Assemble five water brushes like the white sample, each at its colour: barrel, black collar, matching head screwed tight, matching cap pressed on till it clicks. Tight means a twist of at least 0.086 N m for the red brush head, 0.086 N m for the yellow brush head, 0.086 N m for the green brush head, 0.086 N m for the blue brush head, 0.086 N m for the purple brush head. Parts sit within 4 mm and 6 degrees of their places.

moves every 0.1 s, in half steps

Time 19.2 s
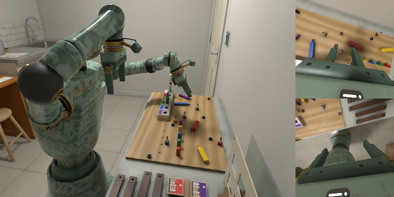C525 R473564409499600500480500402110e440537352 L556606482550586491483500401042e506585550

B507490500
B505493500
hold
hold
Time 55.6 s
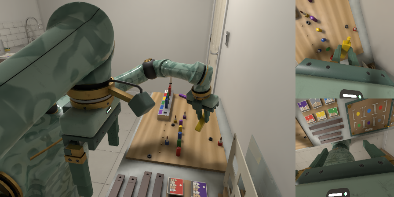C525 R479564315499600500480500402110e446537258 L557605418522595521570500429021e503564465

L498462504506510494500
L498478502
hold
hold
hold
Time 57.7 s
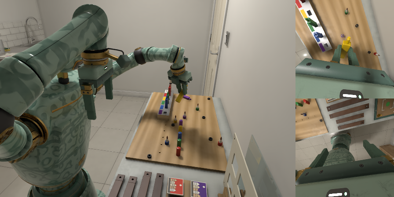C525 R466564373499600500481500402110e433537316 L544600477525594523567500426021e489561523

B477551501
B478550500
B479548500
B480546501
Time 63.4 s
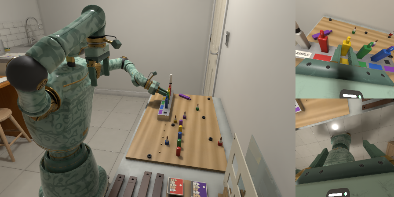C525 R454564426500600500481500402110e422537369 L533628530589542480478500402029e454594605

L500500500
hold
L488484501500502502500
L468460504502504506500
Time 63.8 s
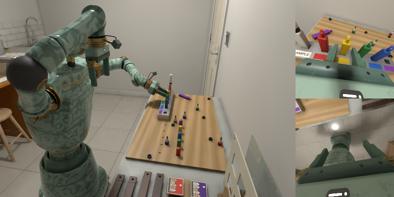C525 R455564426499600500481500402110e422537369 L532627530588542480478500402042e453594606

L462444504505506514500
L472440498505510524500
L481442489508514532500
L489450487510516533500
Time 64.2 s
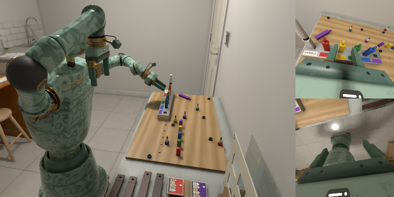C525 R454564426499600500481500402110e422537369 L526615529579557476471500404042e451588607

L495456486512518533500
L497462486512518533500
L499470486512516533500e540468472
L501474486512516533500e542462465
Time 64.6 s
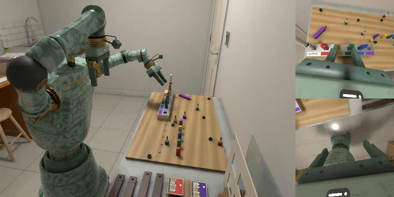C525 R454564426500600500481500402110e422537369 L526607527559576474459501409042e459581602

L503482488514514531500e542468463
L503492490514514527500
L502506492511512521500
L502518494509508516500
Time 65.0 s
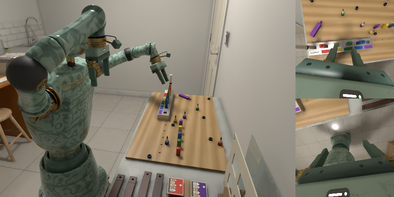C525 R455564426499600500481500402110e422537369 L527605524540589477450500414042e467576595

L500520496
hold
L500500500500500500500
hold
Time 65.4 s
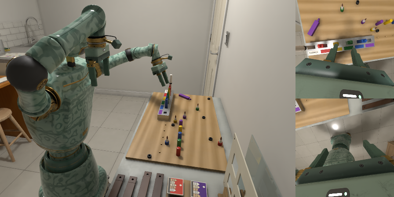C525 R454564426500600500481500402110e422537369 L527608524536591478448500414042e468576594

hold
hold
hold
B502502500
L498500500 B504505500
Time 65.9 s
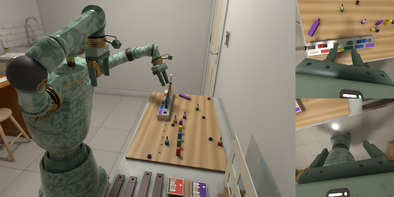C525 R455564426500600500481500402110e422537369 L528608524536591478448500414042e468576594

B507508499
B511512499
B514515499
B515517499
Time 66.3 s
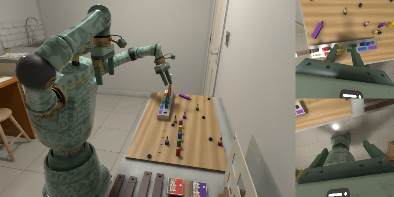C525 R460564430500600500481500402110e427537373 L533608528536591478448500415042e474576598

B517519499
B520522499
B521524499
B522525499
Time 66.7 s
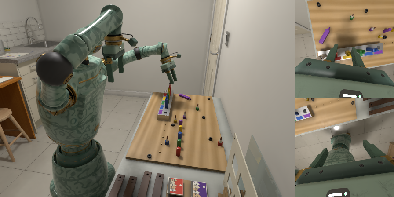C525 R470564437500600500480500402110e437537380 L543608534536591478448500415042e484576605

B522525498
B522524498
B522524499
B521523499
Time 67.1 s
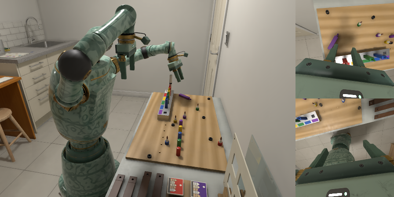C525 R481564446500600500480500402110e448537389 L555608542536591478447500415042e496576613

B520522499
B518520499
B516518499
B514515499
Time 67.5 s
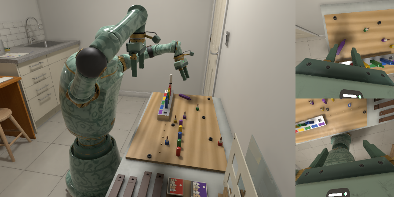C525 R491564452499600500480500402110e457537395 L565608549536591478447500415042e506576620

B511512499
B507509499
B504505500
hold
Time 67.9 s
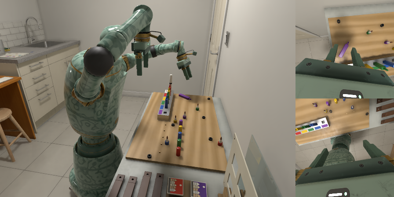C525 R495564456499600500479500402110e461537399 L569608552536591478447500415042e511576623

hold
hold
hold
L498498500
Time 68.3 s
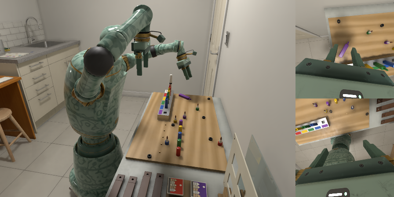C525 R495564455500600500480500402110e461537399 L569608552536591478447500415042e511576623

L496490498504504508500
L494484496509508516500
L494500494513512519500
L494520494517514523500
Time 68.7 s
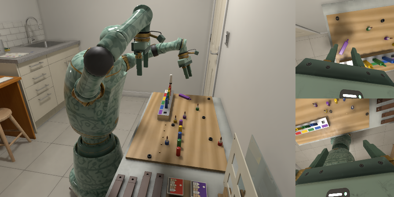C525 R495564455500600500480500402110e461537399 L568607551526595482442500418042e514574619

L492534496519514525500
L492540496519514525500
L492544496521514525500
L492546496521514525500
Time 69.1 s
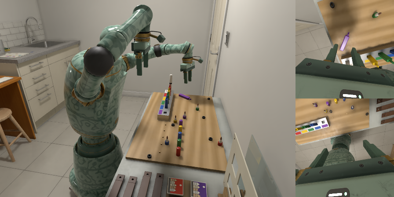C525 R495564455500600500480500402110e461537399 L567616550506600495434500425042e520573610

L494548496521514523500
L494548496523514523500
L494548496521514521500
L494544498519512517500
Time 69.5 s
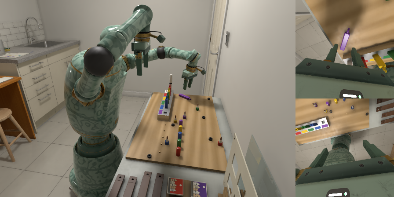C525 R495564455500600500480500402110e461537399 L565626550489599512426500432042e526575600

L496536500515510513500
L498528500510506507500
L498514498
hold
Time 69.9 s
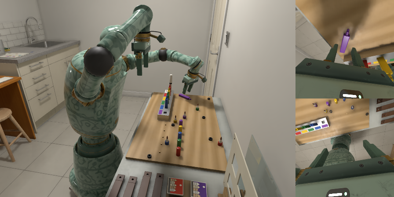C525 R495564455500600500480500402110e461537399 L565633549483596520423500436042e528577595

L498498500500500500500
hold
hold
L498510502
L500520504500498500500
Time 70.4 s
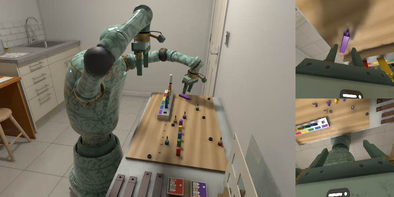C525 R495564455500600500480500402110e461537399 L565633549483596520423500436042e528577595

L500522504
L500520502
L498522500
L500524500
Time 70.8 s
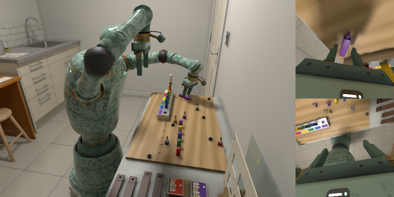C525 R495564455499600500480500402110e461537399 L565638550483596520424500435042e529581595

L500522500
L500514500
L498506500
hold
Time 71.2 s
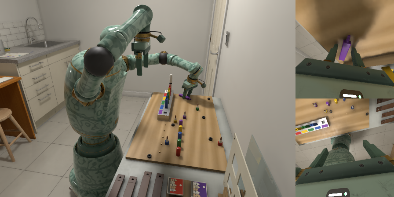C525 R495564455499600500480500402110e461537399 L565642550483596520424500435042e529583595

hold
L498500500500500500476
hold
hold
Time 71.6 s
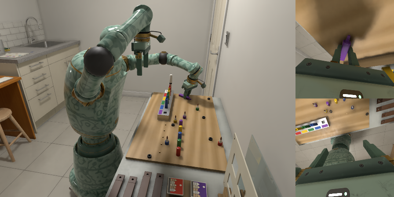C525 R495564455499600500480500402110e461537399 L565642550483596520424500435021e529583595

L500498500
hold
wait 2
L498468498498498498500
L496438492496496494500e492456508
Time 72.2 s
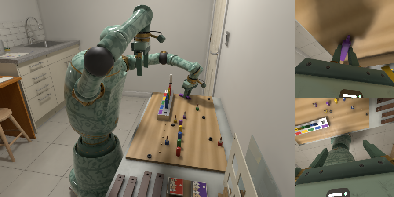C525 R495564455499600500480500402110e461537399 L565640550483597520424500435021e529582595

L493428482487492487500
L492434472479488479500
L492444470475486477500
L492450468477486477500
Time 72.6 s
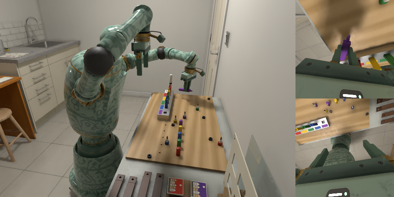C525 R495564455499600500480500402110e461537399 L564626545495600505429500429021e525575602

L490454467477486475500
L490454467476486473500
L490454467479486475500
L490454465479486475500
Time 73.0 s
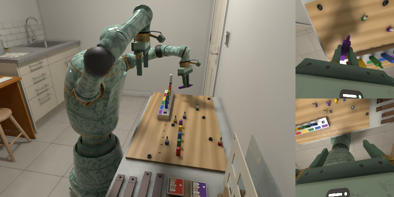C525 R495564455499600500480500402110e461537399 L562616537515598489438500422021e522573608

L490450463480486473500
L488446461480486473500
L486440459483488475500
L486438459487490479500
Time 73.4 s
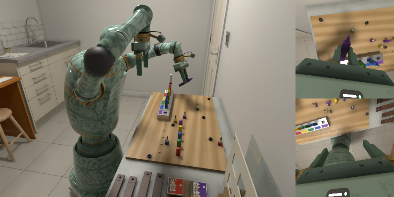C525 R495564455499600500480500402110e461537399 L559604529536591478446500416021e520570609

L486448467491494486500
L489464477496498494500
L493482488498498498500
L498494498
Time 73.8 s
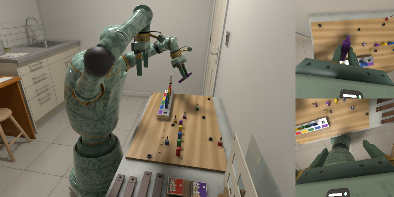C525 R495564455499600500480500402110e461537399 L557596523542587475449500414021e521565606

hold
hold
hold
B494495500
B484487499
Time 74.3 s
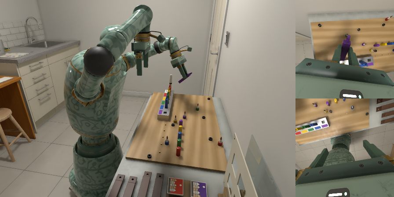C525 R494564455499600500480500402110e460537398 L557597523542587475449500414021e519565606

B474478499
B467473498
B464471498
B467473498
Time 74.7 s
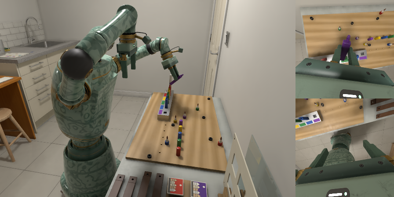C525 R478564447500600500479500402110e445537390 L541596514542587475449500414021e505565597

B473477499
B482485499
hold
hold
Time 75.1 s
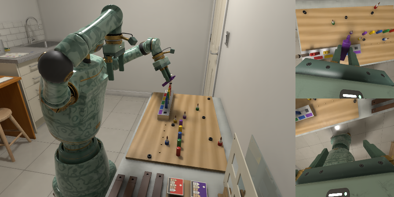C525 R468564441500600501479501402110e435537385 L531596509542587475448500414021e496565592

hold
hold
hold
hold
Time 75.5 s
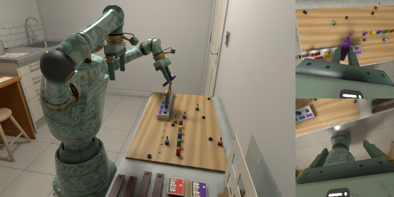C525 R469564442500600500479500402110e435537385 L532596509542587475448500414021e496565592

hold
hold
hold
L496480492496496492500
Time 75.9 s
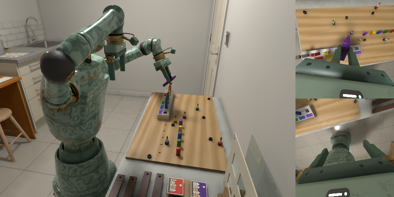C525 R469564442500600500479500402110e435537385 L532596509542587475448500414021e496565592

L495466482491492484500
L490472473489490477500
L490486467486488473500
L490500465484486471500
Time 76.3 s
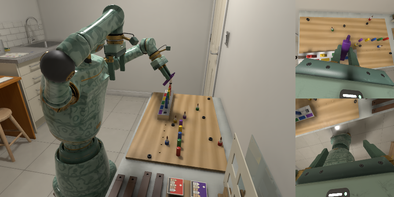C525 R469564442500600500479500402110e435537385 L531591504557577472455501411021e496563590

L490508467486486469500
L488514467488486469500
L488520467488486467500
L488526467488486469500
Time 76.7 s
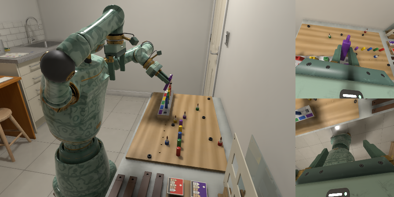C525 R469564442499600500479500402110e435537385 L528594496576558472465501406021e499563583

L488534467488486469500
L488546469490486467500
L488556471490486469500
L488566475492488474500
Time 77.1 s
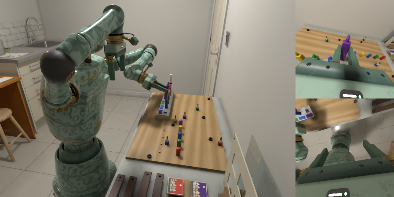C525 R469564442499600500479500402110e435537385 L526603490589539476474501404021e505566566

L491568481495492480500
L493558488497496486500
L496540496
L498520500
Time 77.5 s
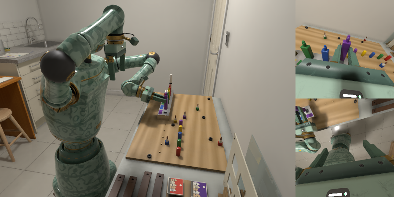C525 R469564442499600500479500402110e435537385 L524617486594526479479500402021e508576555

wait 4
L498500500
hold
hold
hold
L498502500
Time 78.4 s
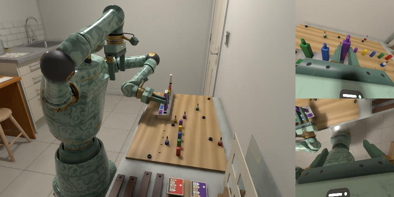C525 R469564442499600500479500402110e435537385 L524618486594526480479500402021e508576555

L496506498498500498500
L496514498
L498518500
L498522502
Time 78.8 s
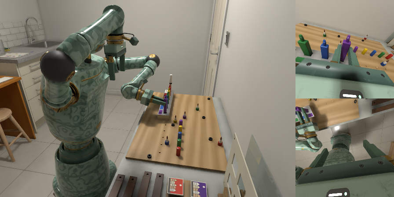C525 R469564442499600500479500402110e435537385 L524621486594525479479500402021e508579554

L498524500
L500524500
L500522500
L498520500
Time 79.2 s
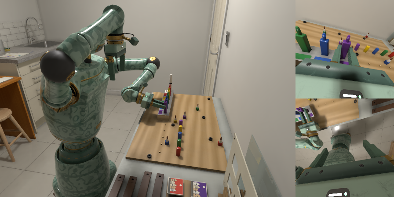C525 R469564442500600500479500402110e435537385 L524626486594525479479500402021e508583553

L498516500
hold
L498502500
hold
